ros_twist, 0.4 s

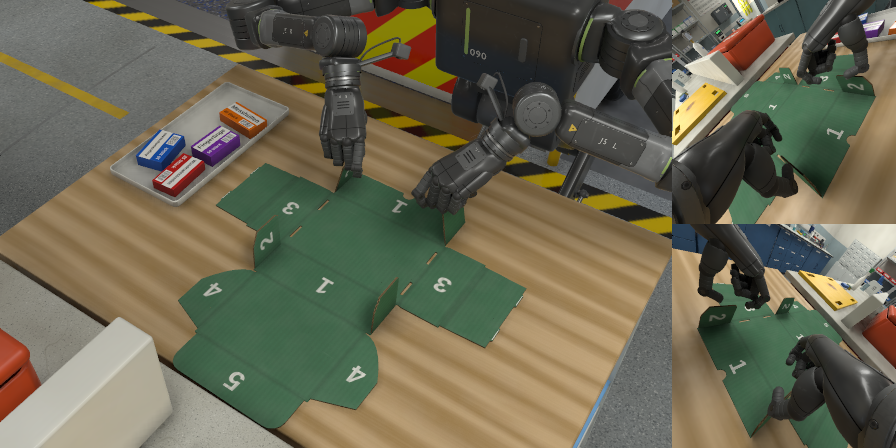R 470 -77 79, -1 15 -99, 85 51 7, 23, tips 18 20 108, 17 72 108, 6 44 74, -10 40 66, -21 39 60. L 470 86 78, -1 -15 -99, -85 53 -7, 23, tips 15 -20 107, 17 -72 108, 6 -44 74, -10 -40 66, -22 -39 59. Base. Camera 1330 465 953, -58 -40 -71, -56 83 0

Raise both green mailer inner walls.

right_twist: {linear: {x: 0.038, y: -0.152, z: 0.018}, angular: {x: -0.14, y: -0.14, z: 0.60}}
right_gripper: {position: 0.023}
right_thumb: {thumb_x: -0.002, thumb_y: 0.001, thumb_z: 0.001}
right_index: {index_x: 0.000, index_y: 0.000, index_z: 0.000}
right_middle: {middle_x: 0.000, middle_y: 0.000, middle_z: 0.000}
right_ring: {ring_x: 0.000, ring_y: 0.000, ring_z: 0.000}
right_little: {little_x: 0.000, little_y: 0.000, little_z: 0.000}
left_twist: {linear: {x: 0.039, y: 0.110, z: 0.020}, angular: {x: 0.14, y: -0.13, z: -0.60}}
left_gripper: {position: 0.022}
left_thumb: {thumb_x: 0.000, thumb_y: 0.000, thumb_z: 0.000}
left_index: {index_x: 0.000, index_y: 0.000, index_z: 0.000}
left_middle: {middle_x: 0.000, middle_y: 0.000, middle_z: 0.000}
left_ring: {ring_x: 0.000, ring_y: 0.000, ring_z: 0.000}
left_little: {little_x: 0.000, little_y: 0.000, little_z: 0.000}
cmd_vel: {linear: {x: 0.000, y: 0.000}, angular: {z: 0.000}}
